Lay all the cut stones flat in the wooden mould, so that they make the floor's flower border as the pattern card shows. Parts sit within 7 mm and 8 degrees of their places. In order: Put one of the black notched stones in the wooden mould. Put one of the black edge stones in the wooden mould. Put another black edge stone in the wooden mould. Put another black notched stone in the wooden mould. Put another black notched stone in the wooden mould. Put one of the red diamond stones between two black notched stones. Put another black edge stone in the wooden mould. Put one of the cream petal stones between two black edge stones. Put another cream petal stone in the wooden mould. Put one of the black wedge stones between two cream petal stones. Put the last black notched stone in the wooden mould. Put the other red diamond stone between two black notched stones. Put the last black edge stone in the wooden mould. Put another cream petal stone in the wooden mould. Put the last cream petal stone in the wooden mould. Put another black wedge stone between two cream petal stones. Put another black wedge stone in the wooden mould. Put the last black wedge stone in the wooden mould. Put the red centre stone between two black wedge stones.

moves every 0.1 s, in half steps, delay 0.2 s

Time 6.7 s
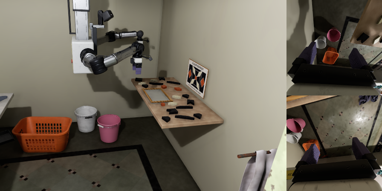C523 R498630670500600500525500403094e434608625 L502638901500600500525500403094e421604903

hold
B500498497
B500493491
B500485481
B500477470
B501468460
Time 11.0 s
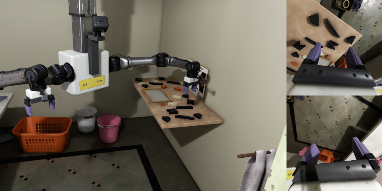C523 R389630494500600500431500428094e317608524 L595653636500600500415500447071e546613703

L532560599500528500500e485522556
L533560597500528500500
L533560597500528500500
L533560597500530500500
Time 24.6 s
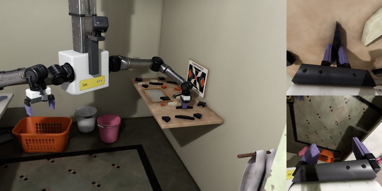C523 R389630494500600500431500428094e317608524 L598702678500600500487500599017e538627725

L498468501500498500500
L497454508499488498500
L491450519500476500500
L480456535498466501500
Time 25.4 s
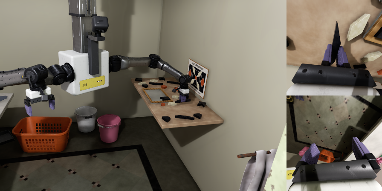C523 R389630494500600500431500428094e317608524 L593690688501600500458501591017e531623738

L467500555500458500500
L466500558500458500500
L466500558500460500500
L466500558500460500500
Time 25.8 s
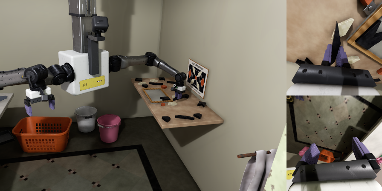C523 R389630494500600500431500428094e317608524 L586690700500600500434500575017e523621747

L468498557500458500500
L468498557500458500500
L466500558500460500500e457496538
L466500558500460500500e455496537
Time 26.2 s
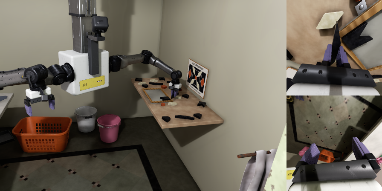C523 R389630494500600500431500428094e317608524 L578690713501600500413501549017e514619756

L466500558498460501500e453494533
L468498557500458500500e456492530
L466500558501458502500e455494528
L466500558501460502500e454496529
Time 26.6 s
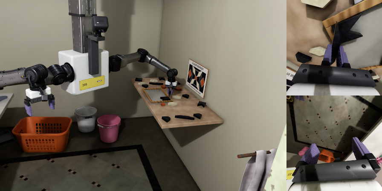C523 R389630494500600500431500428094e317608524 L572690724501600500403501525017e505618763

L466504558500460500500
L470506552500460500500
L472512547500462500500
L481512532500466500500
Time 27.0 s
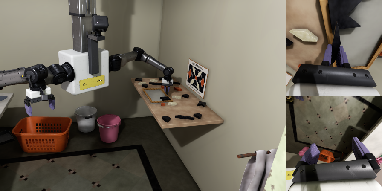C523 R389630494500600500431500428094e317607524 L565691735500600500400500496017e495617768

L487512521500472500500
L495506509500482500500
L498502505
hold
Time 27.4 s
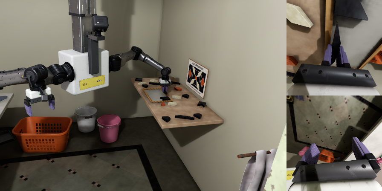C523 R389630494500600500431500428094e317607524 L562693740500600500403500476017e492616770

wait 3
L502500499
hold
L500500500
hold
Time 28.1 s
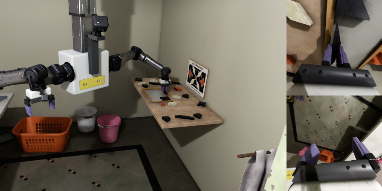C523 R389630494500600500431500428094e317607524 L562693740500600500403500476017e492616769

L500500500500498500500
L502502499
L505506496500498500500
L503510497
L502512499
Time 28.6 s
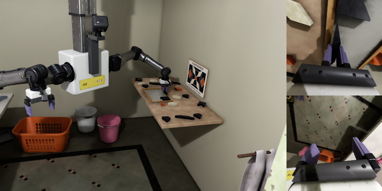C523 R389630494500600500431500428094e317607524 L562694740500600500403500475017e493616769

L500512500
L500510500
L500510500
L500512500
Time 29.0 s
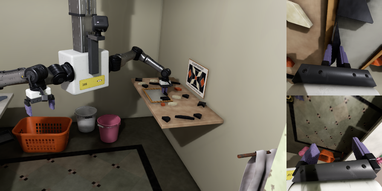C523 R389630494500600500431500428094e317607524 L563696740500600500403500474017e494617769

L500512500
L503510501
L503508501
L505506502
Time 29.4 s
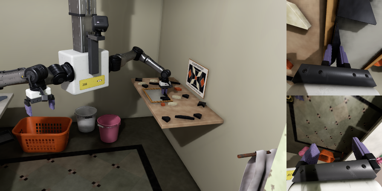C523 R389630494500600500431500428094e317607524 L563699740500600500403500475017e495617768

L504504500
L503502501498500501510
L502502499500498500506
hold
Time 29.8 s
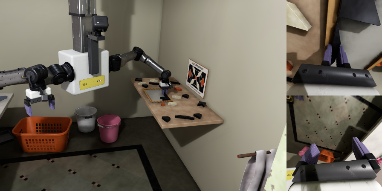C523 R389630494500600500431500428094e317607524 L563700740500600500403500475017e496617768

hold
hold
hold
hold
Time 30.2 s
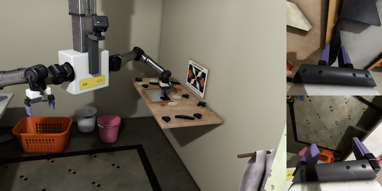C523 R389630494500600500431500428094e317607524 L564700740500600500403500474023e496617768

hold
L498488501
L499474498e491500504
L503466486500496500500e493502503
L509466466500490500507e506506498
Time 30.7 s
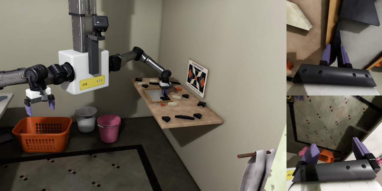C523 R389630494500600500431500428094e317608524 L563698740500600500403500474023e495617768

L519472433498480501500
L526484404498472501500
L530492392500466500500
L529496390500466500500
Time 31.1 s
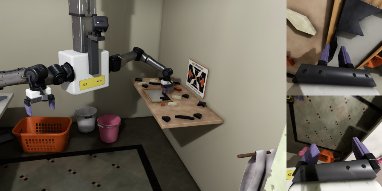C523 R389630494500600500431500428094e317608524 L567692728500600499408500462030e500618766

L529500390500466500500
L529502390500466500500
L530500392500466500500
L530498392500466500500
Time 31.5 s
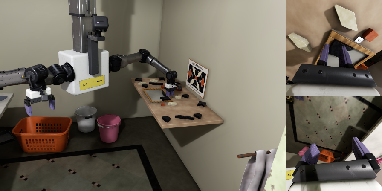C523 R389630494500600500431500428094e317608524 L573692705500600500420500441030e514620756

L530500392500466500500
L529500390500466500500
L527500390498468501500
L530500392498468501500e557508419
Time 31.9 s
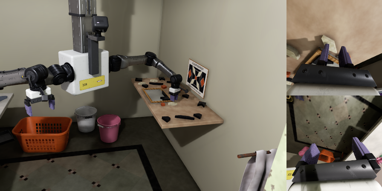C523 R389630494500600500431500428094e317608524 L579692683500600500436500423030e528622742

L530500392500466500500e552502414
L530498392499466498500
L527502390500466500500
L528506392500468500500
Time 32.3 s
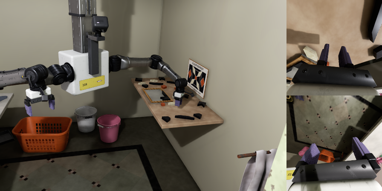C523 R389630494500600500431500428094e317608524 L585692660500600499456499410030e539624724

L526510399500470500500
L523514412499472498500
L517518438499480498500
L510520463500488500500
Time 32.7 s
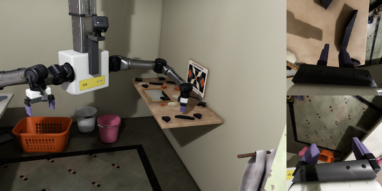C523 R389630494500600500431500428094e317608524 L590694639500600500477500403030e545627705

L505514482500494500500
L503506492
L501502497
hold
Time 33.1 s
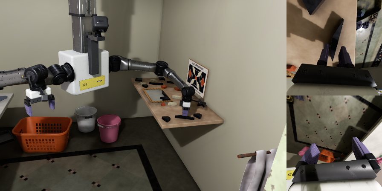C523 R389630494500600500431500428094e317608524 L592696634500600500483500401030e546629699

hold
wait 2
L502510504
L505520507502500499500
L504526505
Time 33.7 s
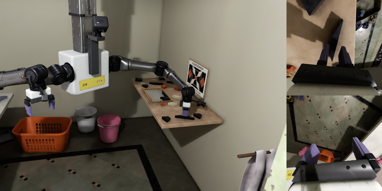C523 R389630494500600500431500428094e317608524 L592697634500600499483499401030e546629699

L503524501
L500516500
L500508500500500500478
hold
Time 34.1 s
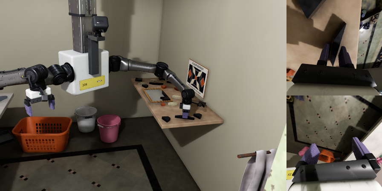C523 R389630494500600500431500428094e317608524 L592702635500600500483500401030e546631698

hold
L500498500
hold
hold
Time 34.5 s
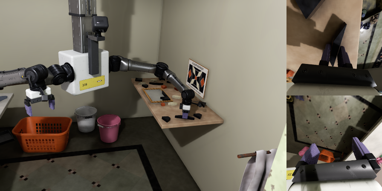C523 R389630494500600500431500428094e317608524 L592702635500600500483500401017e546631698

L500484500
L499468503
L493454514500504500500e497472528
L484450529500510500500
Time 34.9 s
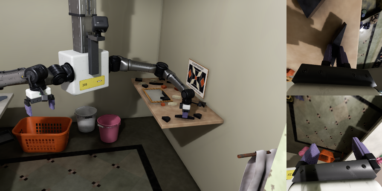C523 R389630494500600500431500428094e317608524 L592698635500600500483500401017e546630699

L465456554500518500500
L450470576500526500500
L441486591501530502500
L440494593501532502500
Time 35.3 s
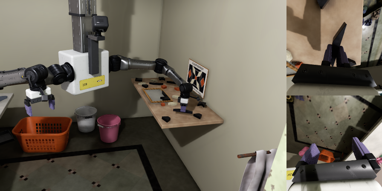C523 R389630494500600500431500428094e317608524 L586691645501600500471500404017e543625712

L441500591501532502500
L441500591499530503500
L441502591501530502500
L441500591500532500500
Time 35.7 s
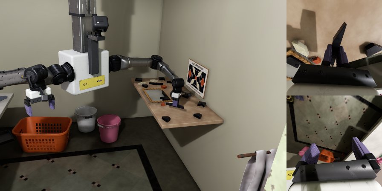C523 R389630494500600500431500428094e317608524 L574690663500600500451500413017e534623732

L441500591500532500500
L441500591500530500500e427490579
L441500591501530502500e426492575
Re502500499 L441500591501530502500e418492572
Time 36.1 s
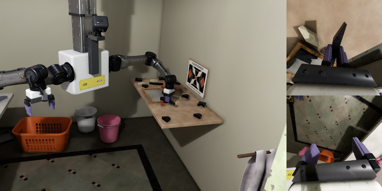C523 R389630494500600500431500428094e317608524 L561690682501600500433500426017e521621750

L441500591501530502500e414488569
L441500591500530500500e408488564
L441502591500532500500
L441500591500532500500
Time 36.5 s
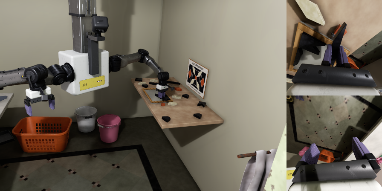C523 R389630494500600500431500428094e317608524 L549690701500600500419500442017e503619764

L443502590501530502500
L443502590501528502500e402480536
L446506582500528500500e406480530
L453510573500526500500e418484522
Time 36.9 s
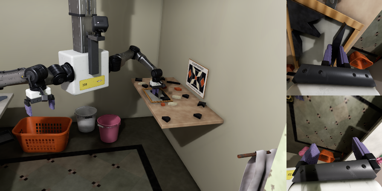C523 R389630494500600500431500428094e317608524 L537690719500600500408500461017e483614773

L466512552500518500500
L481512532500510500500
L491508515
L496504506500502500500
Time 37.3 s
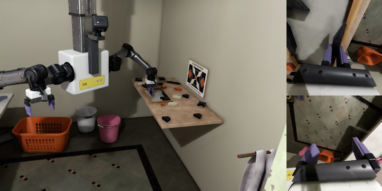C523 R389630494500600500431500428094e317607524 L530693731500600499403500474017e471612776

L499500503
hold
hold
hold
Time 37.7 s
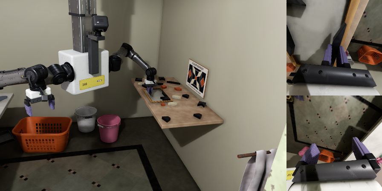C523 R389630494500600500431500428094e317607524 L529693732500600499403500475017e470611776

hold
L499502498
L501504497502502499500
L501508497
L499510498
L500512500
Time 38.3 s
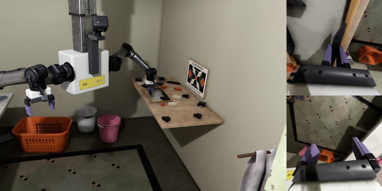C523 R389630494500600500431500428094e317607524 L529694731500600500403500476017e471611776

L500512500
L500510500
L500510500
L500512500
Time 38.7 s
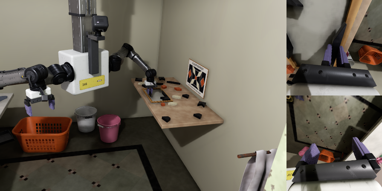C523 R389630494500600500431500428094e317607524 L529697731500600500403500476017e472612776

L500512500
L500510500
L497506499
L496504500
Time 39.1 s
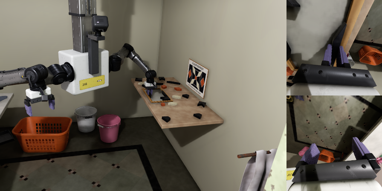C523 R389630494500600500431500428094e317607524 L529699731500600500403500476017e473612775

hold
L498502501500500500510
L500502500500500500506
hold
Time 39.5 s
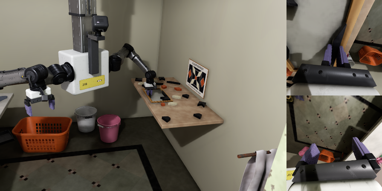C523 R389630494500600500431500428094e317607524 L528700731501600500403501475017e473612775

hold
hold
hold
hold
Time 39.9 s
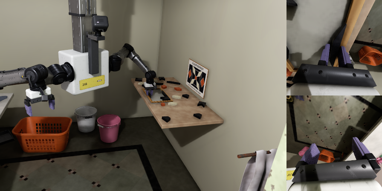C523 R389630494500600500431500428094e317607524 L528700731501600500403501475023e473612775

hold
L500486500e490500502
L501474502e486498502
L512466508e489498500
L529468518501502502540e502496499
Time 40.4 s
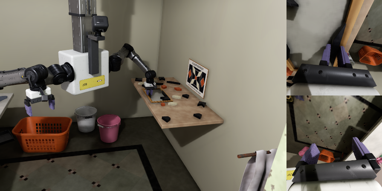C523 R389630494500600500431500428094e317608524 L528697731501600500403501475023e472612776

L559474536500504500540e514498498
L582482550500504500540e534504494
L592492558500504500540e544512490
L595496559500506500540e549512488
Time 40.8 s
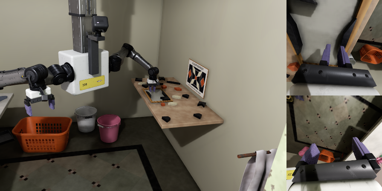C523 R389630494500600500431500428094e317607524 L539692738500600500403500477025e474612775

L592500558500506500537e556520484
L594498557500506500500e557514482
L594502557e562514478
L595500559502504499500e567520473
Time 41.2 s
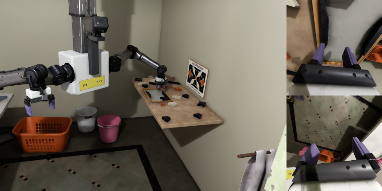C523 R389630494500600500431500428094e317608524 L558692750499600499402499481061e486615772

L593500560502506499500
L592506558502506499500
L586510554502506499500
L577512547
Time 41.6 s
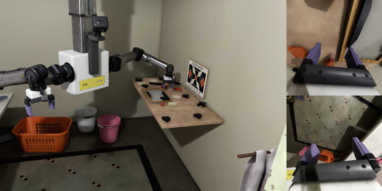C523 R389630494500600500431500428094e317608524 L577692762499600500401499485071e501619765

L556514535
L536516524501502497500
L516512513
hold
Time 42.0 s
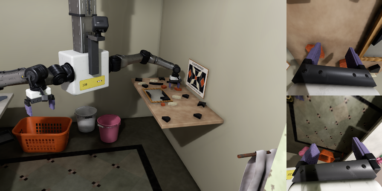C523 R389630494500600500431500428094e317608524 L590694769499600500401499487071e514622756

hold
L500500500
hold
B495503500
B487508500
B477514500
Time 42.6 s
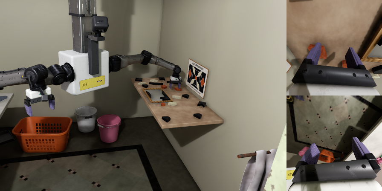C523 R389630494500600500431500428094e317608525 L590695770500600500401500487071e514622756

B468519500
B460524500
B453529500
B448532500
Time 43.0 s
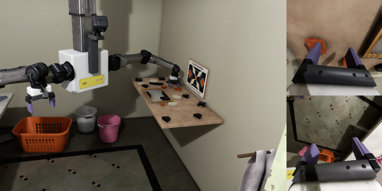C523 R386630505500600500431500428094e314608538 L587695781500600500401500487071e511622770

B443535500
B440537500
B439537499
B440537499
